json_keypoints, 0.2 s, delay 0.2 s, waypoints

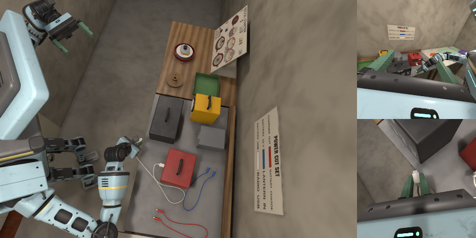R 480 -175 892, 55 29 -78, 45 -89 -1, 17. L 404 183 1291, 40 -91 -8, -92 -40 -6, 110. Base. Camera 459 -467 1912, 26 30 -92, 90 -43 11
{"right": {"points": [413.2, -209.2, 985.3, 471.5, -158.4, 891.7, 487.9, -191.2, 891.3]}, "left": {"points": [355.8, 292.9, 1300.8, 344.4, 157.6, 1286.7, 463.4, 209.3, 1294.7]}, "base": [0.0, 0.0, 0.000]}

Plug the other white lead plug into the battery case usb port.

{"right": {"points": [424.4, -149.0, 983.7, 496.6, -126.1, 890.1, 499.7, -145.8, 889.8]}, "left": {"points": [356.0, 293.5, 1301.0, 344.7, 158.2, 1287.1, 463.7, 209.9, 1294.8]}, "base": [0.0, 0.2, 0.001]}
